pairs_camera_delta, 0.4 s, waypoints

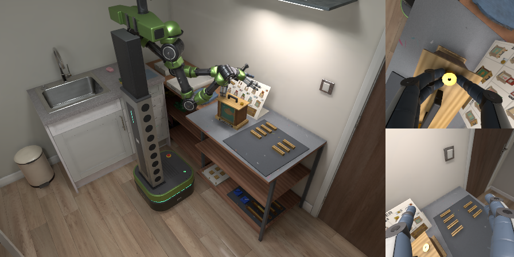R 399 -302 1754, 88 34 32, 4 63 -78, 126, tips 0 -75 146, 12 74 147, -12 74 147. L 245 -266 2102, 3 78 62, 42 -57 70, 20, tips 0 20 145, 12 -17 146, -12 -17 147. Base. Camera 1331, -4 -78 -63

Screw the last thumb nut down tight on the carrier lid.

R: position x=+0 y=+0 z=+0 rotation rx=+0.0 ry=+0.1 rz=+0.0 index index_x=+0 index_y=+0 index_z=+0 middle middle_x=+0 middle_y=+0 middle_z=+0 | L: position x=+1 y=+0 z=+1 rotation rx=+2.1 ry=+45.7 rz=+36.2 grip=-18 thumb thumb_x=+0 thumb_y=-20 thumb_z=-8 index index_x=+0 index_y=+13 index_z=-4 middle middle_x=+0 middle_y=+15 middle_z=-5 | base forward=+0 left=+0 turn_left=+0.0
